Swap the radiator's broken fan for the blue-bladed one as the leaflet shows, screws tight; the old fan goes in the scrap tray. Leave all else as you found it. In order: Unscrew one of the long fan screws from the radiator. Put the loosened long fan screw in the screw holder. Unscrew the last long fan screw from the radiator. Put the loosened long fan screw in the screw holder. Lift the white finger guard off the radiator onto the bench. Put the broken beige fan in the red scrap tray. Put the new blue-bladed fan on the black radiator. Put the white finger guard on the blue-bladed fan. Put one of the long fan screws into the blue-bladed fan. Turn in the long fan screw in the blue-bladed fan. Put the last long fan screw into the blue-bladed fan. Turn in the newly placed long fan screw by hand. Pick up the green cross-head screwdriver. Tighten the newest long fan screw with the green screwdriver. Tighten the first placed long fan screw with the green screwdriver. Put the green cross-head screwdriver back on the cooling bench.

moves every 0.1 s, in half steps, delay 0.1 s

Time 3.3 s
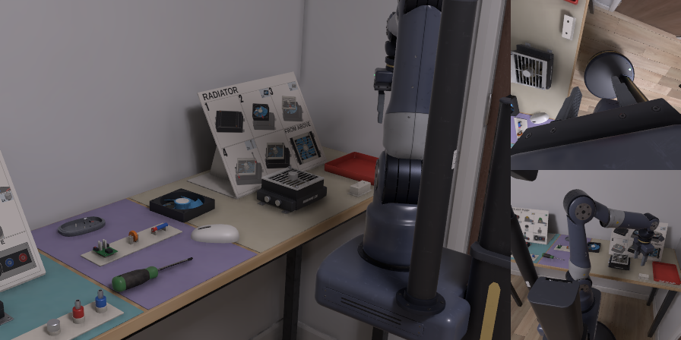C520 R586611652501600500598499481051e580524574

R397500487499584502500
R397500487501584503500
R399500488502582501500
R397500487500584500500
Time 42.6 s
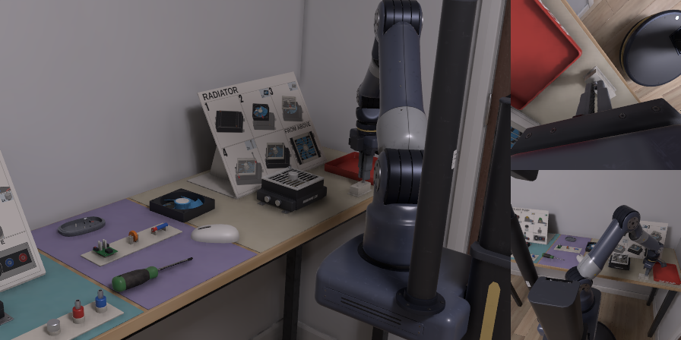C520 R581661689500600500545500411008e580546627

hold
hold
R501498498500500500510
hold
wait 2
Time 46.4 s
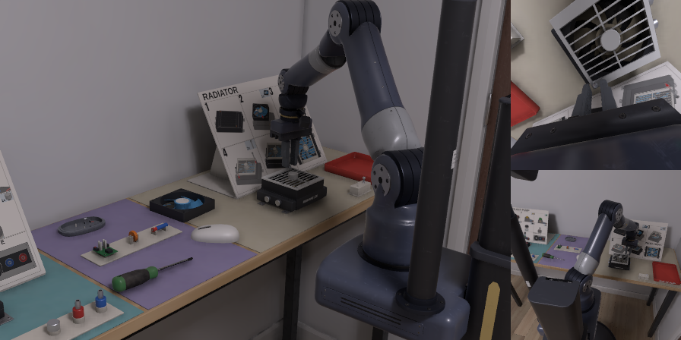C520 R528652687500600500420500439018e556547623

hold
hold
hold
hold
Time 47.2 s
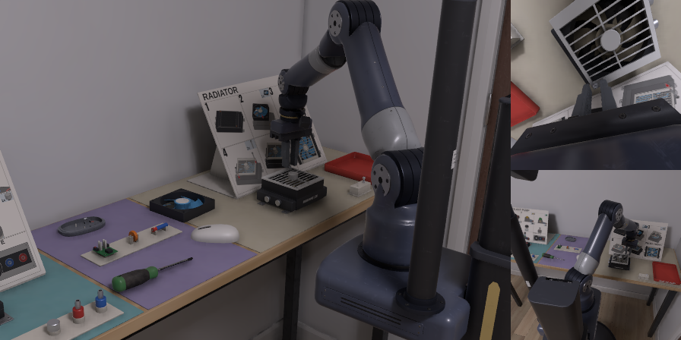C520 R528653687500600500420500439018e556547623

R503502499
R503504499
R501504498
R500504500
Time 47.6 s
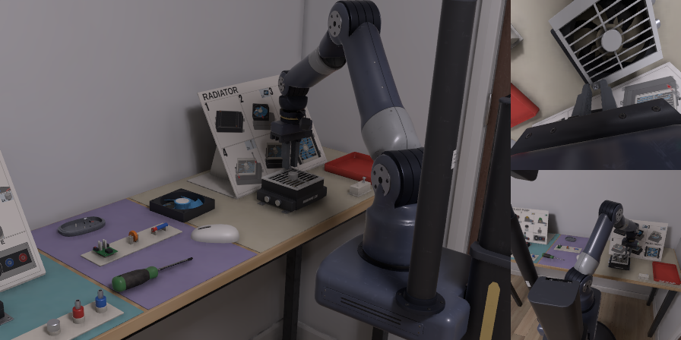C520 R528654687500600500420500439018e556547623

R500504500
R501498498
hold
hold
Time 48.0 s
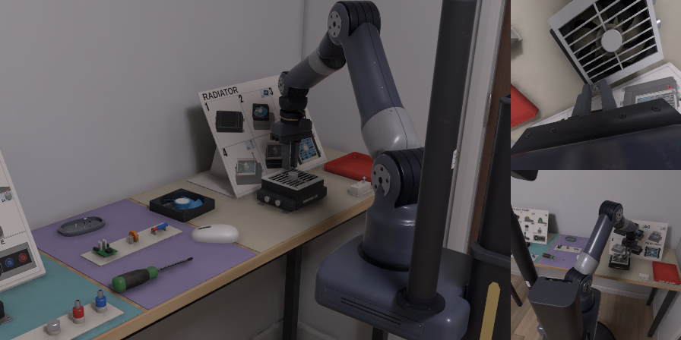C520 R528654687500600500421500439018e556547623

hold
hold
hold
hold
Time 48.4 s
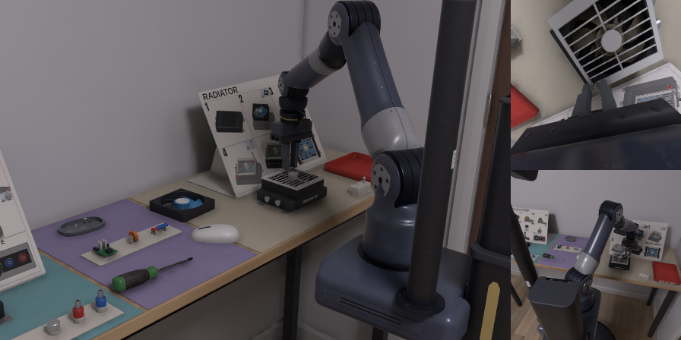C520 R528654687500600500420500439018e556547623

hold
hold
hold
hold
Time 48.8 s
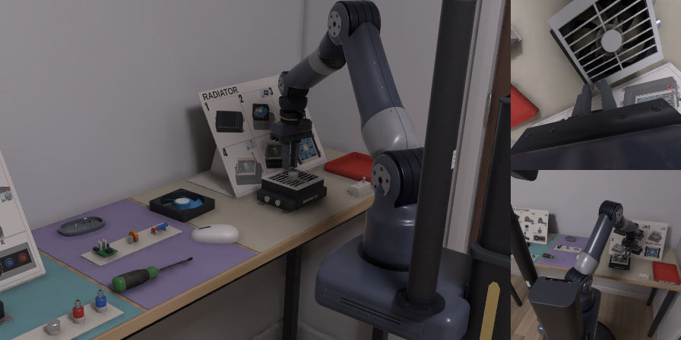C520 R528654687500600500420500439018e556547623

R500500500500500500495
hold
R500498500
hold
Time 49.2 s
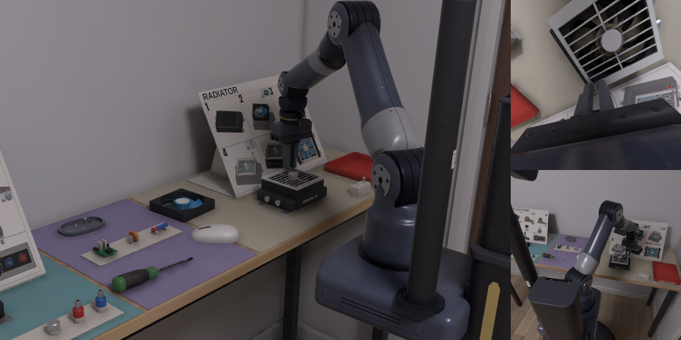C520 R528654687500600500420500439013e556547623

R501498498500500500487
hold
R501498498
hold
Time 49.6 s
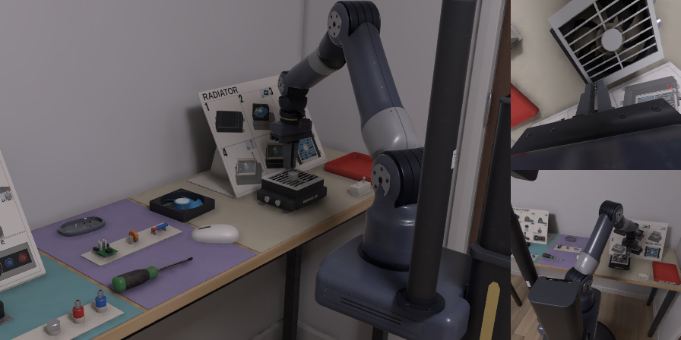C520 R528654687500600500420500439008e556547623

R501498498500496500500
R501498498500456500500
R501498498500408500500
R501498498499386502500
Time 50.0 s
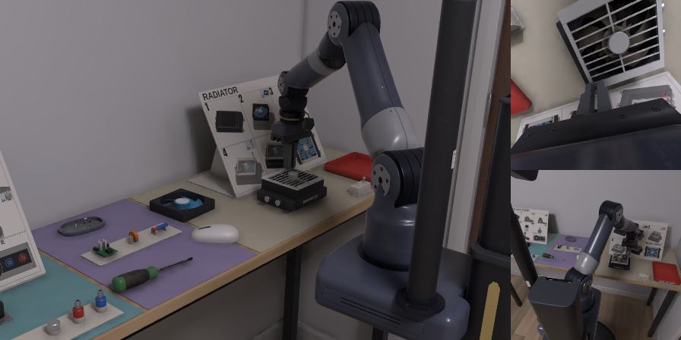C520 R528654687500600500436500423008e556547623

R501498498499382502500
R501498498500382500500
R501498498500380500500
R501498498500380500500
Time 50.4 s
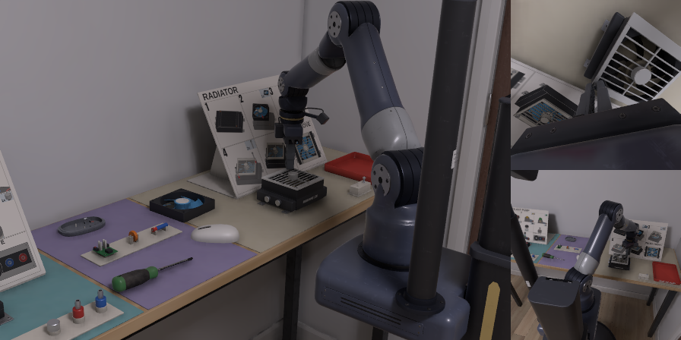C520 R528654687500600500519500402008e556547623

R500498500500382500500
R500498500500382500500
R500498500499382502500
R500498500499380502500
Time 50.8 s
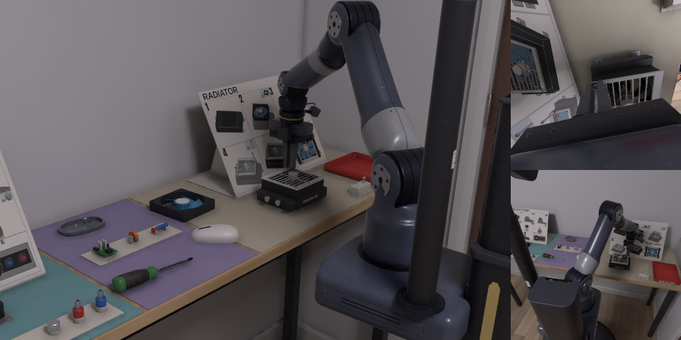C520 R528654687500600500589500454008e556547623

R500498500500382500500
R500498500502382501500
R500498500502382501500
R500498500500380500500
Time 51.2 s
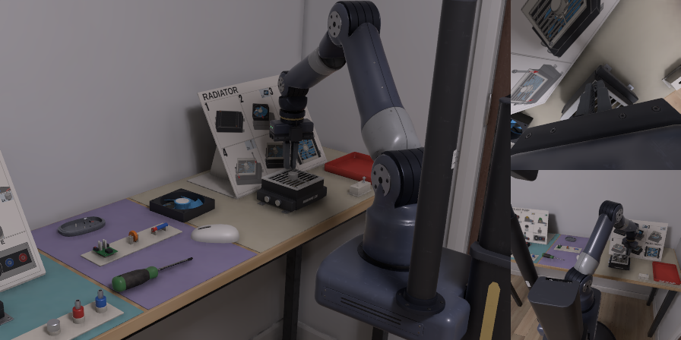C520 R528654687500600500592500539008e556547623

R500498500500380500500
R500498500499380502500
R500500500499382502500
R500500500500380500500
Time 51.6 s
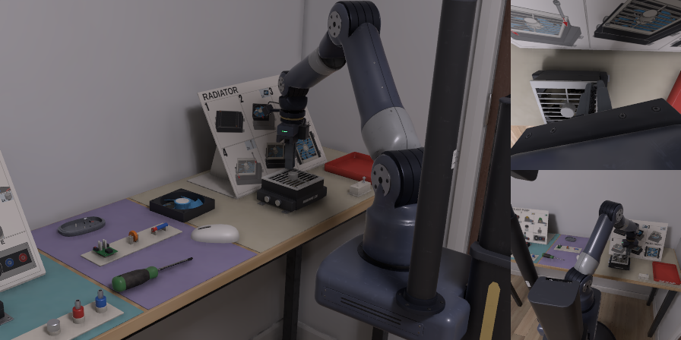C520 R528654687500600500528500596008e556547624

R498500499502380501500
R498500499501380503500
R498500499499380502500
R498500499500380500500
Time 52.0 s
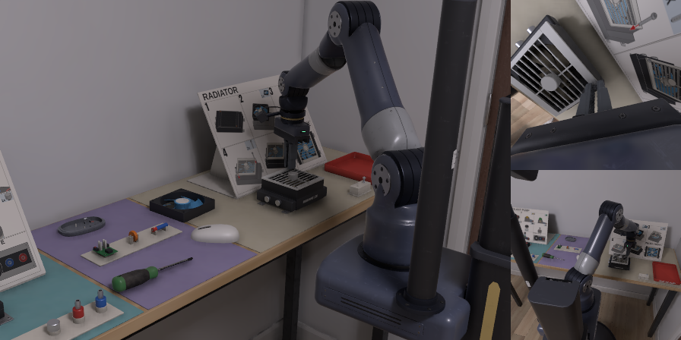C520 R528654687500600500442500581008e556547623

R498500499502382501500
R498500499499380502500
R499500497499386502510
R501500498502426501508
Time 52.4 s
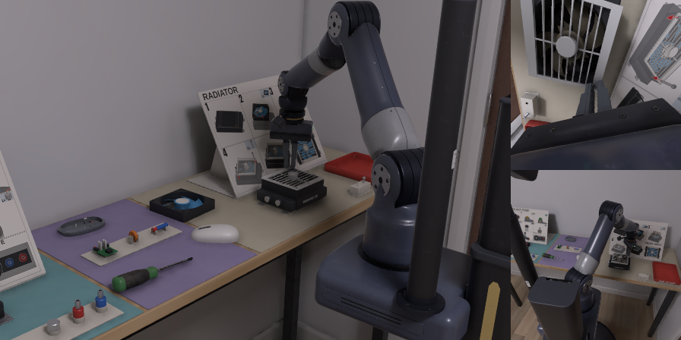C520 R528654687500600500400500507008e556547624

R501500498502472501500
R500498500500494500500
R501498498500504500500
R501498498500546500500
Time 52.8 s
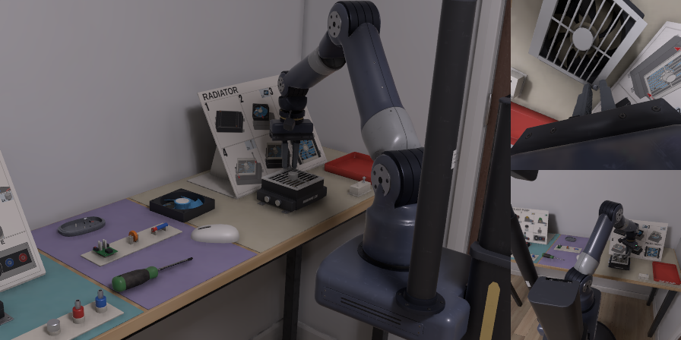C520 R528654687500600500401500484016e556547623

R501498498500592500500
R501500498500614500500
R501500498500618500500
R501498498500620500500
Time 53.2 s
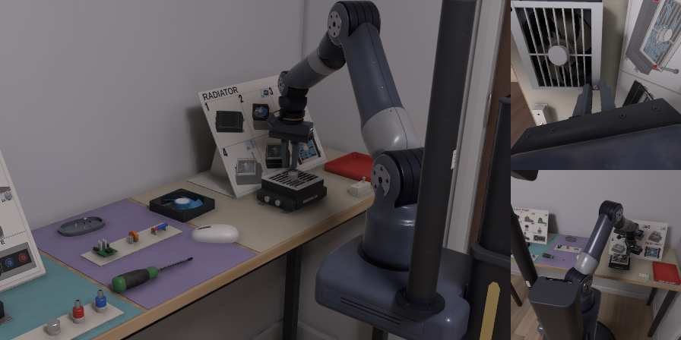C520 R528654687500600500413500549016e556547623

R500498500500620500500
R500498500500620500500
R503500499500618500500
R503500499500620500500
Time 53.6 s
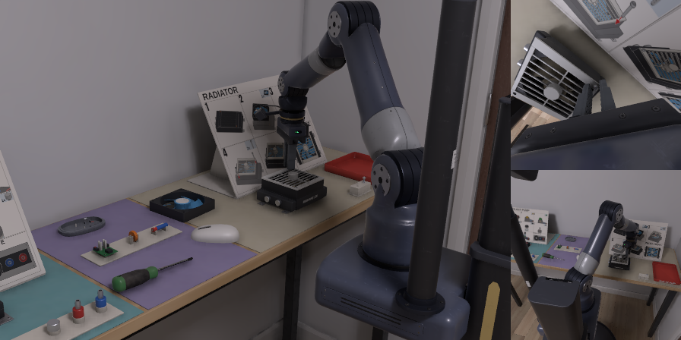C520 R528654687500600500484500599016e556547623

R501498498500618500500
R501498498500620500500
R501498498500620500500
R501498498500618500500
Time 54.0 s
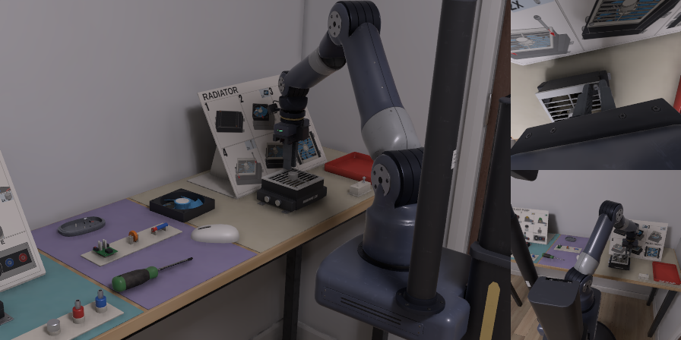C520 R528654687500600500566500575016e556547623

R500498500500620500500
R500500500500618500500
R501500498500620500500
R501498498500620500500
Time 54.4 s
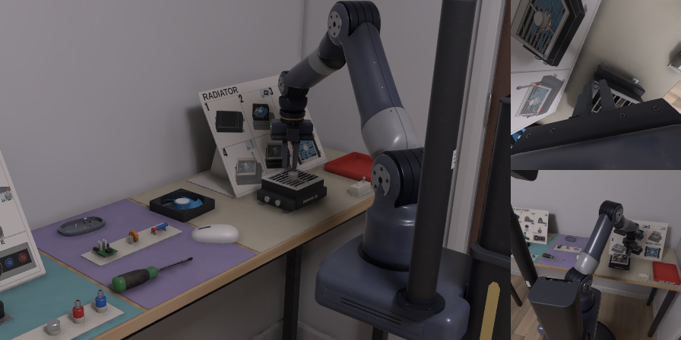C520 R528654687500600500600500496016e556547623

R501498498500620500500
R501498498500618500500
R501500498500618500500
R500500500500618500500
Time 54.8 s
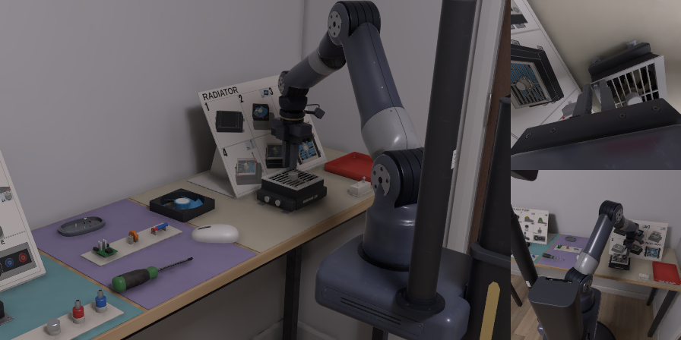C520 R528654687500600500559500420016e556547623

R500498500500620500500
R501498498500620500500
R501498498500620500500
R501500498500618500500
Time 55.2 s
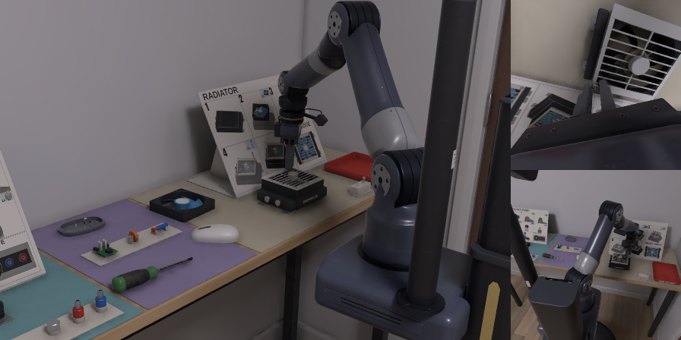C520 R528654687500600500475500403016e556547624

R501498498501614498500
R501498498501576498500
hold
R501500498500504500500
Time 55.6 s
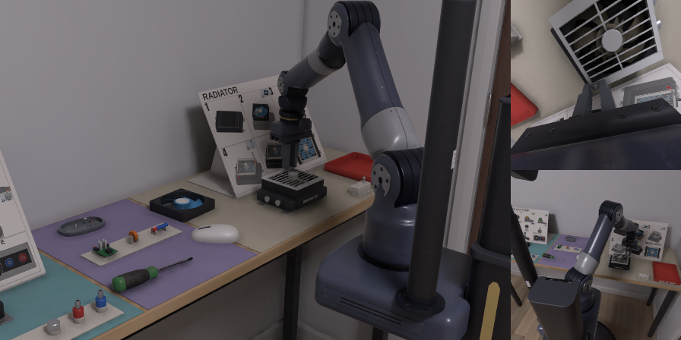C520 R528654687500600500420500440016e556547623

hold
R503498499500500500484
R502498501
hold
hold
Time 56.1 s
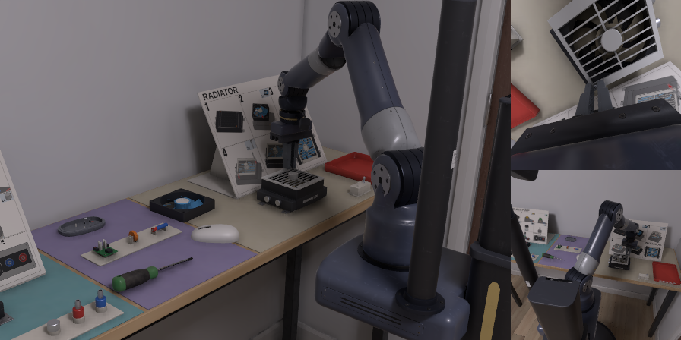C520 R528654687500600500420500440009e556547623

R500500500500494500500
R500500500499456502500
R500500500501410503500
R500500500502386501500
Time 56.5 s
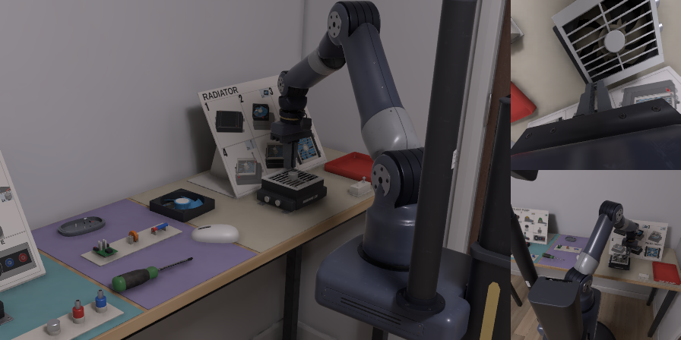C520 R528654687500600500429500430008e556547624

R500498500500380500500
R500498500500382500500
R500498500499380502500
R500498500501378503500
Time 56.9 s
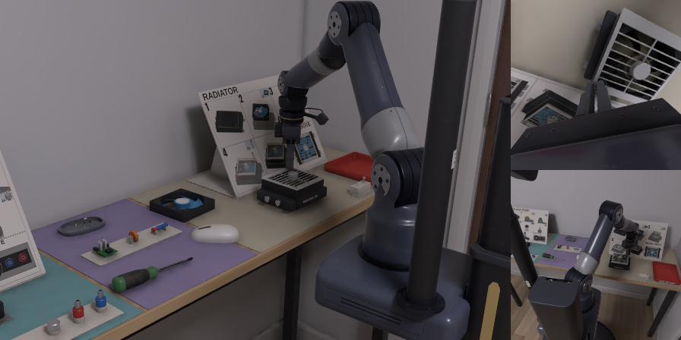C520 R528654687500600500507500400008e556547624

R500498500502380501500
R500498500502380501500
R500498500500380500500
R500498500500382500500
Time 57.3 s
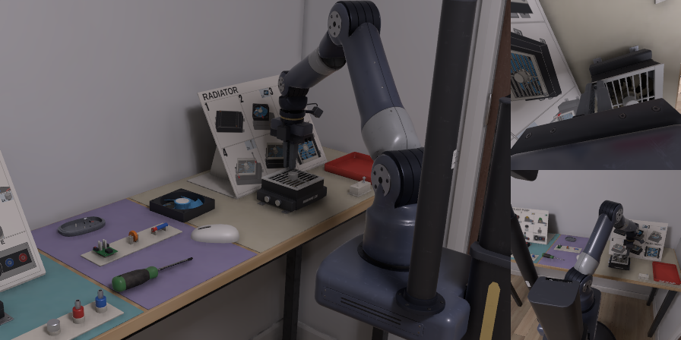C520 R528654687500600500583500444008e556547623

R500498500500380500500
R500498500500380500500
R500498500499380502500
R500498500499382502500
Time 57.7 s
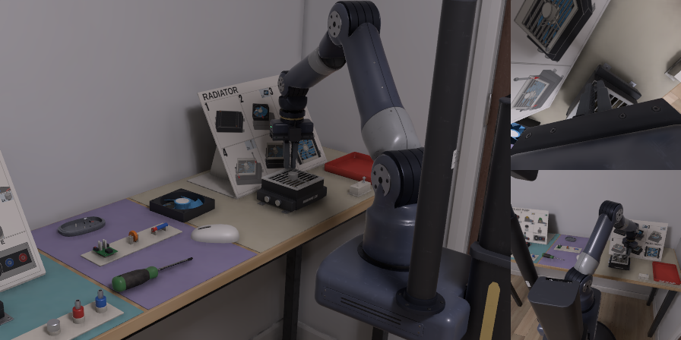C520 R528654687500600500596500529008e556547623

R500498500502382501500
R500498500502380501500
R500498500500380500500
R500498500500380500500
